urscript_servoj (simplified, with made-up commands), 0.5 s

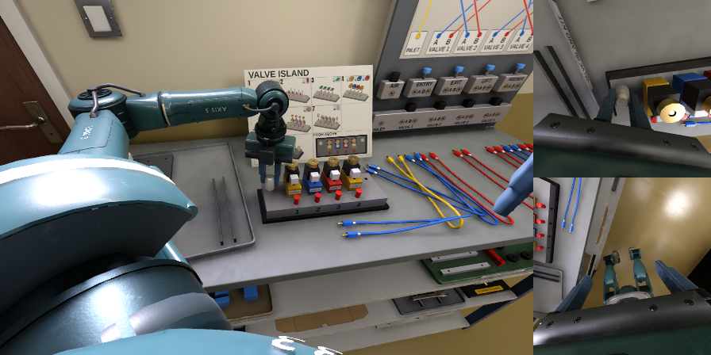R joints 126 25 -89 103 -55 98 -99, 349 -50 1206, 0 0 -100, 0 -100 0, 110. L joints 81 75 -81 109 -92 91 -114, 408 376 976, 0 0 -100, 54 -84 0, 24. Torso joints 417. Base. Head 46 40. Camera 89 62 1355, 54 55 -64, 72 -70 0
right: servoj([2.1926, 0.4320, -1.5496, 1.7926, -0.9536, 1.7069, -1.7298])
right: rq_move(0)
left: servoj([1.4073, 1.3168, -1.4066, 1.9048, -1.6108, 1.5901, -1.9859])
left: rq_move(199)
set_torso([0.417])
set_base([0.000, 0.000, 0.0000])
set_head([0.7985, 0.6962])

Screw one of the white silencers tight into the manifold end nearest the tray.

right: servoj([2.1921, 0.4328, -1.5499, 1.7946, -0.9542, 1.7058, -1.7290])
left: servoj([1.3961, 1.3180, -1.3963, 1.9092, -1.6136, 1.5883, -2.8853])
left: rq_move(217)
set_head([0.7965, 0.6962])
